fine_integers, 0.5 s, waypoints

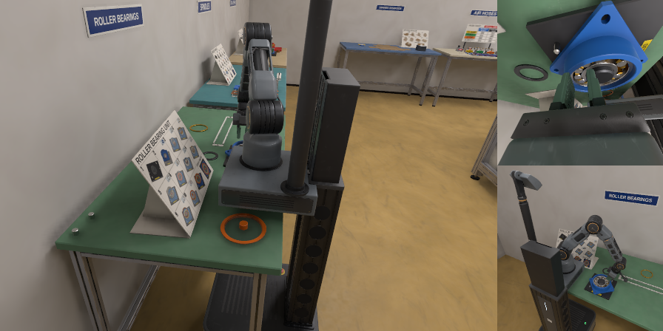R 171 -329 87, 0 36 -93, -100 -1 0, 24. Base. Camera 12 1005 677, 8 -87 -49, -99 -12 5
17102,-32904,8719,-20276,20130,3827,2351,0,0,0

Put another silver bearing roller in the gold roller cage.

36389,-37034,8512,-19818,19668,4457,3451,-2,-1,1
